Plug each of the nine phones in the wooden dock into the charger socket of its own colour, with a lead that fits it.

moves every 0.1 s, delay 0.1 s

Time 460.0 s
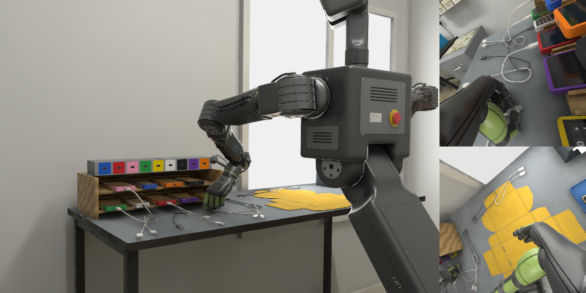C503 R620510698428542444494577564096t515488623i521606624m504606625r487607622l472604602e694475641 L499579623485598509555500584002t518466606i521444608m506455563r490457556l478458551e501495578

Lt500501500i498499500
Lt500504501i499497500
Lt500506501i499495500
Lt499509502i498489500m500501505r500502504l500501501
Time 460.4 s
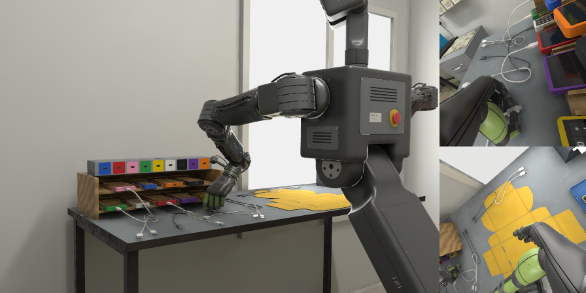C503 R620510698428542444495577564096t515488623i521606624m504606625r487607622l472604602e694475641 L499579623485598509555501584007t518470607i518441608m506455563r490457556l478458551e501495578

Lt500503500i499492500m500501506r500501504l501502505
Lt500500499i499496499m500500506r500502507l500501504
L500498499m500500506l500501503
L500495499m500500505r500500503l500500502
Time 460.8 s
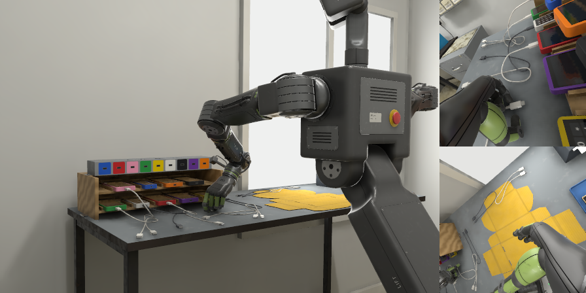C503 R620510698428542444495577564096t515488623i521606624m504606625r487607622l472604602e694475641 L499579623485598509555501584013t517473607i517434608m506456569r490459562l478460555e501495578

L500491499m500500504r500500502
L503487497m500500502r500500502l500500502
L506485494r500500502
L510486492r500500502l500500502
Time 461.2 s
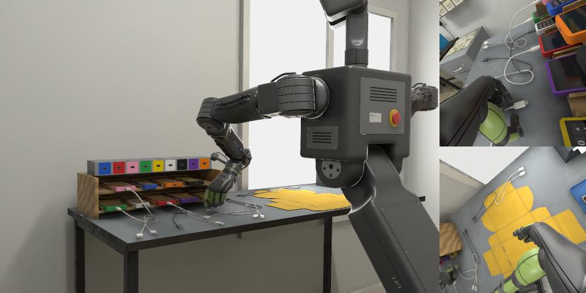C503 R620510698428542444494577564096t515488623i521606624m504606625r487607622l472604602e694475641 L500575622485598509555500584013t517472606i517434608m506456574r490460565l478460557e500493578

L512488490
L508492493l501500501
hold
hold
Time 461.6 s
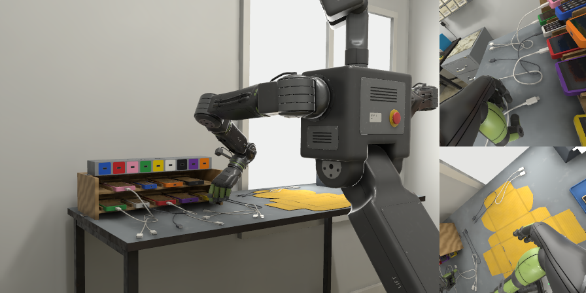C503 R620510698428542444494577564096t515488623i521606624m504606625r487607622l472604602e694475641 L503571620485598509555500584013t517472606i517434608m506456574r490460566l479460559e498490577

hold
Ll500501501
hold
hold
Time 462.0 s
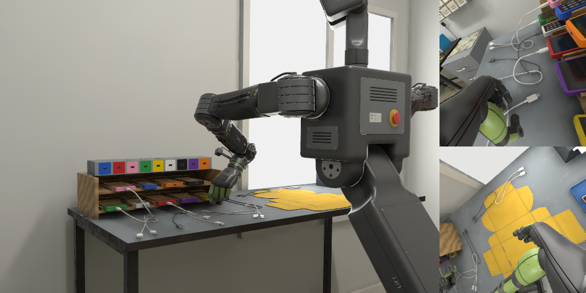C503 R620510698428542444495577564096t515488623i521606624m504606625r487607622l472604602e694475641 L503571620485598509555501584013t517472606i517434608m506456574r490460566l479461560e498490577

hold
hold
hold
hold
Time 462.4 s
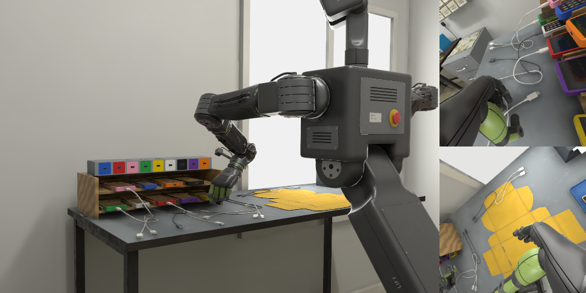C503 R620510698428542444495577564096t515488623i521606624m504606625r487607622l472604602e694475641 L503571620485598509555501584013t517472606i517434608m506456574r490460566l479461560e498490577

hold
hold
hold
hold
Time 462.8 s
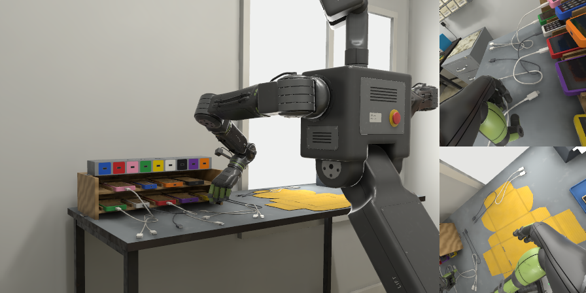C503 R620510698428542444495577564096t515488623i521606624m504606625r487607622l472604602e694475641 L503571620485598509555501584013t517472606i517434608m506456574r490460566l479461560e498490577

hold
hold
hold
hold
Lt499510501i499489500
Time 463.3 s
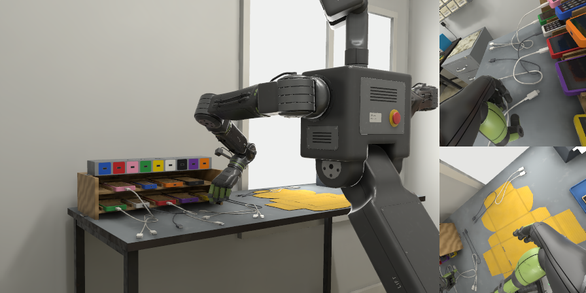C503 R620510698428542444495577564096t515488623i521606624m504606625r487607622l472604602e694475641 L503571620485598509555501584013t517472606i517434608m506456574r490460566l479461560e498490577

Lt498517509i498480513
Lt498519516i498479518
Lt500515515
Lt502509509i500496505
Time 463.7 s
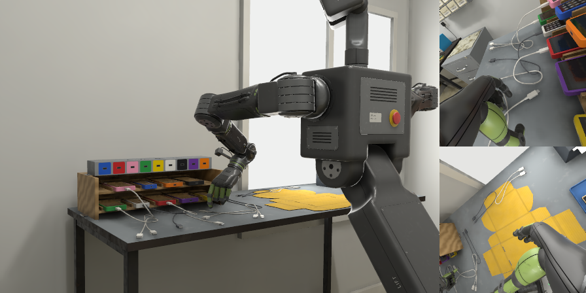C503 R620510698428542444495577564096t515488623i521606624m504606625r487607622l472604602e694475641 L503571620485598509555501584042t516491619i515411623m506456574r490460566l479461560e498490577

Lt499503503
Lt499501501
Lt498500500
hold
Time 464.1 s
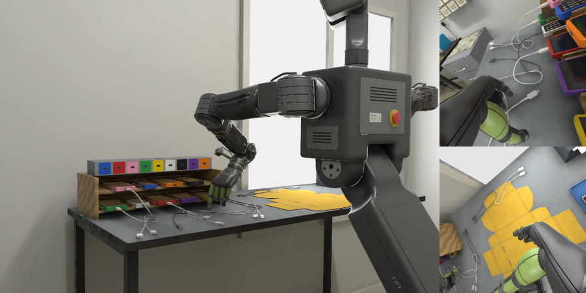C503 R620510698428542444495577564096t515488623i521606624m504606625r487607622l472604602e694475641 L503571620485598509555501584048t515496625i515410626m506456574r490460566l479461560e498490577

hold
hold
L497497502505499503500
L493496506509498506500
L489495508511497508500
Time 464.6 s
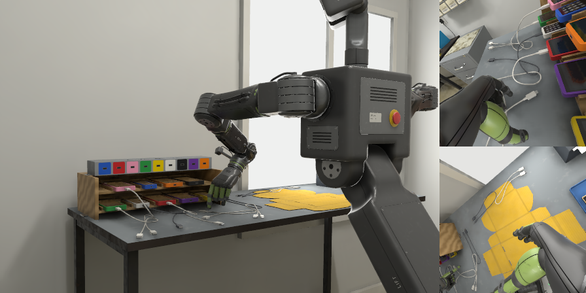C503 R620510698428542444495577564096t515488623i521606624m504606625r487607622l472604602e694475641 L502570621482597514554498584048t515496625i515410626m506456574r490460566l479461560e498490576

L488495508512497508500
L489497508513497508500
L490500507511498508500
L494505504507499505500
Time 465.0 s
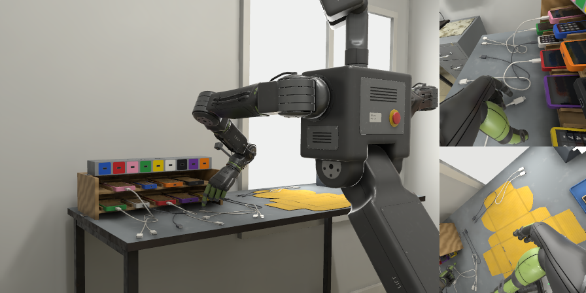C503 R620510698428542444495577564096t515488623i521606624m504606625r487607622l472604602e694475641 L496569626468590531551489586048t515496625i515410626m506456574r490460566l479461560e497489576

L498509501
L500509499
L500506498
L498503496
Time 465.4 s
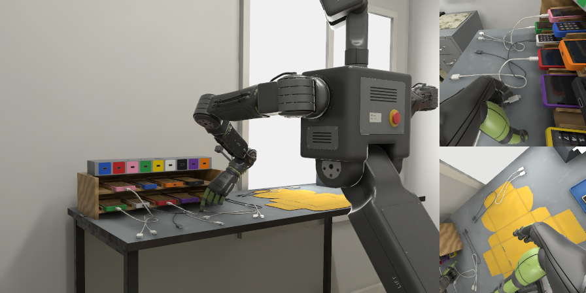C503 R620510698428542444495577564096t515488623i521606624m504606625r487607622l472604602e694475641 L496573627466588532550488585048t515496625i515410626m506456574r490460566l479461560e498491576

L497500494
L495499491
L494499489
L495499489
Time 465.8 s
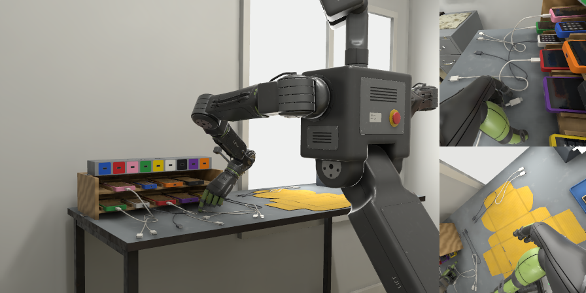C503 R620510698428542444495577564096t515488623i521606624m504606625r487607622l472604602e694475641 L494573624466588533551488585048t515496625i515410626m506456574r490460566l479461560e496491575

L495498491t501500499i500502497
L497494495t501494494i500511484
L500491498t501489485i501511482
L502492499498500501500t500490484i501509487
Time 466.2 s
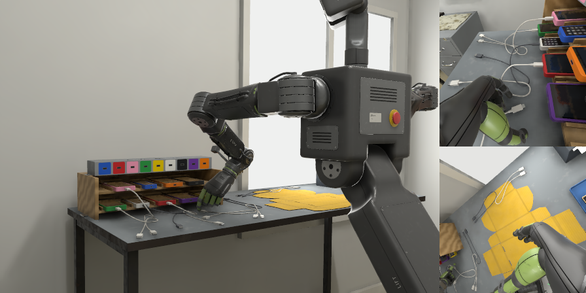C503 R620510698428542444494577564096t515488623i521606624m504606625r487607622l472604602e694475641 L493572622466588533551488585039t516492622i515420616m506456574r490460566l479461560e494490572

L502495498496500502500t501491488i502509496
L504501495494500504500t501490494i501510499
L505506493492500505500t501491498i501505500
L503505495i500505500
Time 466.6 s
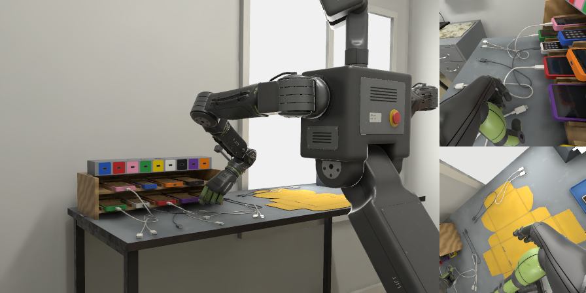C503 R620510698428542444495577564096t515488623i521606624m504606625r487607622l472604602e694475641 L494571620463589526551496586020t517479607i517431608m506456574r490460566l479461560e496489574

L501502498499500501500t499502500i500502499
Lt500499499i501507497m500500498r500500498l500499498
L500499498t500498500i500501500m500500501r500501500l501500500
Lm500500501r500501500
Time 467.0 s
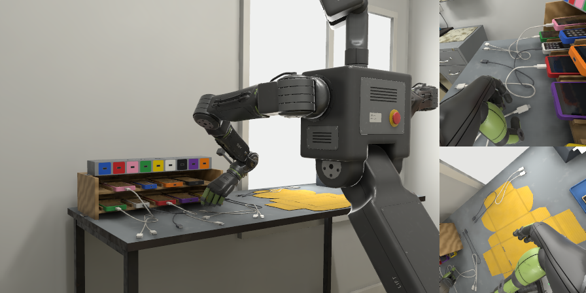C503 R620510698428542444495577564096t515488623i521606624m504606625r487607622l472604602e694475641 L495573619461589524551500586015t517476606i518436606m506456573r490460565l478461559e498491576

Lt500498500i500501501m500500501r500500501
Lt501492497i501508497m500500497r500499498l500499498
Lt501499500i500499500m499500500r500499500l500499500
Lm500500501
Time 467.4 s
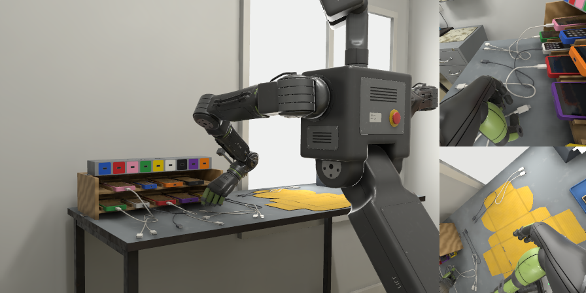C503 R620510698428542444494577564096t515488623i521606624m504606625r487607622l472604602e694475641 L495572619461589524551500586007t517470605i518439606m506456572r490460565l479461559e497491576

Lr500500501l500500501
hold
hold
L497501500496499494500
L495502501493499488500
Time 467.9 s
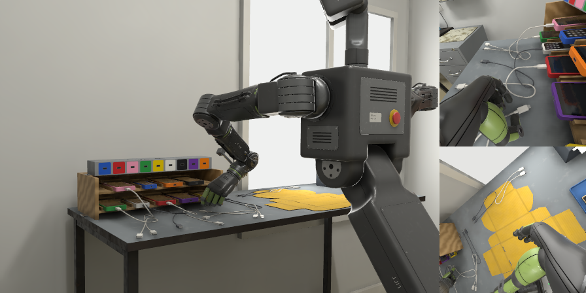C503 R620510698428542444495577564096t515488623i521606624m504606625r487607622l472604602e694475641 L495572619461589524551500586012t518472606i518434608m506456574r490459566l479461560e497491576

L494502501492499486500
L493503501491500485500
L493504501491500484500
L494505501491499485500
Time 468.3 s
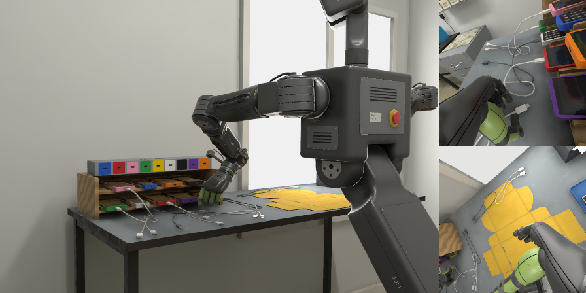C503 R620510698428542444495577564096t515488623i521606624m504606625r487607622l472604602e694475641 L493574620480597512550500587012t518472606i518434608m506456574r490459566l479461560e497492575

L497508500494500490500
L499510500498500496500
L499509499500500499500
L499507499500500500500
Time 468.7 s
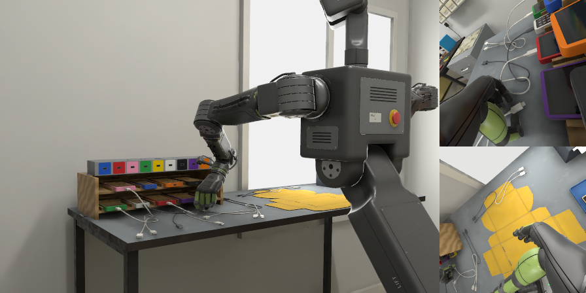C503 R620510698428542444495577564096t515488623i521606624m504606625r487607622l472604602e694475641 L492578620495600503550500587012t518472606i518434608m506456574r490459566l479461560e498496576

L500504498
hold
hold
L500501498
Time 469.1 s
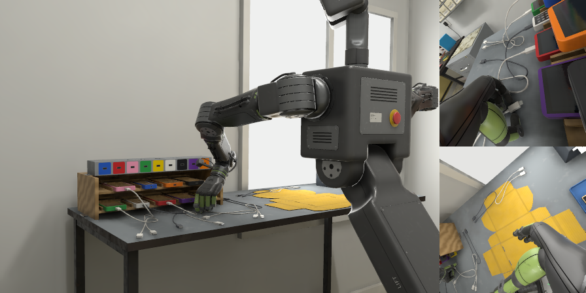C503 R620510698428542444494577564096t515488623i521606624m504606625r487607622l472604602e694475641 L492580621495600503549500587012t518472606i518434607m506456574r490459566l479461560e499497576

Lt499495501i500504501
Lt500495501
Li500505500
L500501498i500505500
Li501505500
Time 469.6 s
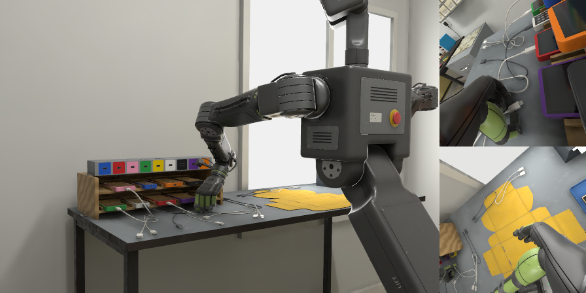C503 R620510698428542444494577564096t515488623i521606624m504606625r487607622l472604602e694475641 L492580621495600503550500587006t517468606i518438608m506456574r490459566l479461560e499497576

Lt500498500i501505500
Lt500497500i501505500
Lt500496500i500505500
Lt500499499i500502499
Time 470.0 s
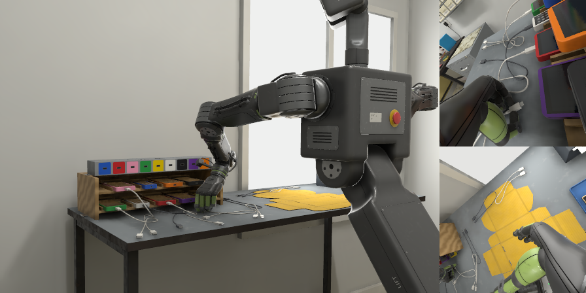C503 R620510698428542444495577564096t515488623i521606624m504606625r487607622l472604602e694475641 L492579621495600503549500587002t517467607i519443608m506456574r490459566l479461560e499497576

Lt501495497i501505497m500500497r500500497l500500498
Lt502491494i502509494
Lt501490495m500500497r500500497l501500497
Lt501490496i502510495m500500497r500500497
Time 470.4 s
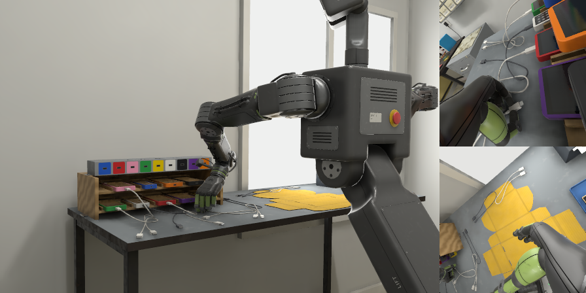C503 R620510698428542444494577564096t515488623i521606624m504606625r487607622l472604602e694475641 L492580620495600502549500587001t518465605i519443607m506456572r490460564l479460558e499497576

L500497499m500500497r500500497l501499498
L500493499m500500497r500500497l500500498
L500489499i501511494m500500497r500500497l500500498
L500486499
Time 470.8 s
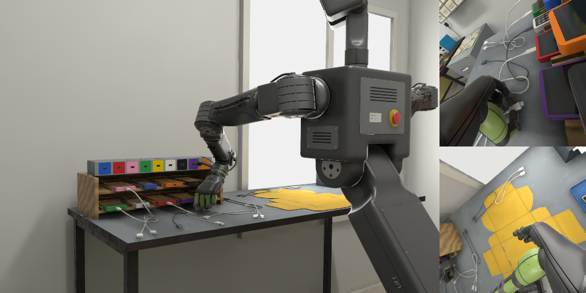C503 R620510698428542444495577564096t515488623i521606624m504606625r487607622l472604602e694475641 L492577620495600502550500587000t518465605i521444608m507456568r490460560l479460555e498495576

L500484498m500500497r500499497l500499498
L500484498
L500489499m500500497l500499498
L500496499m500499498r499499499
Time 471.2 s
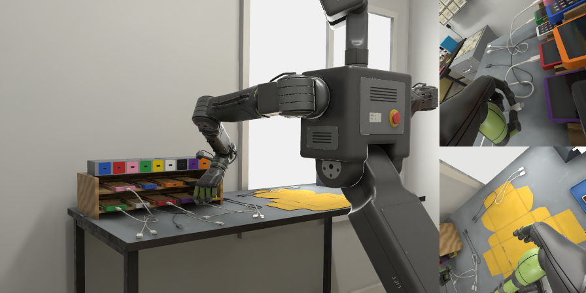C503 R620510698428542444494577564096t515488623i521606624m504606625r487607622l472604602e694475641 L492572620495600503550500587000t518465606i522444608m507456564r491459557l479459552e496492575

hold
hold
L502497493499505502500t502487493i500514490r500499499l500499499
L504494487498510505500t502486493i500515490
L504492484498513506500t503485492i501516489r500499499
